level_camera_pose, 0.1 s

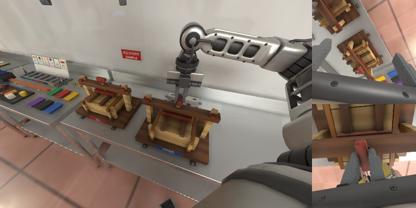R 95 268 332, 0 100 0, 98 0 -20, 17. L -119 -14 260, 0 100 0, -91 0 -42, 110. Base. Head -25 42. Camera 489, 0 67 74, 100 0 0
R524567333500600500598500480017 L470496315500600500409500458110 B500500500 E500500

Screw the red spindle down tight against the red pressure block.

R524567333500600500576500435000 L470496315500600500409500457110
